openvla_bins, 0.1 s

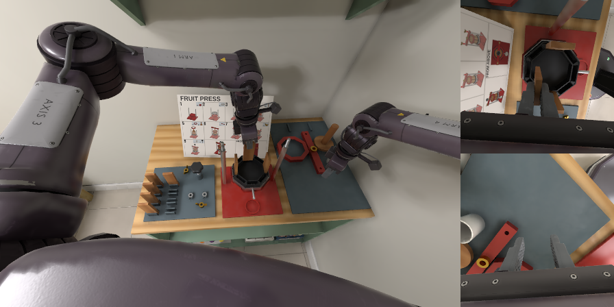R 388 69 686, 0 57 82, -65 62 -44, 40. L 69 -34 625, 14 56 81, 7 81 -58, 9. Base. Head 11 54. Camera 730, 0 -58 -82

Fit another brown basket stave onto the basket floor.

128 128 128 128 128 128 92 129 124 132 128 128 128 0 128 128 128 128 128
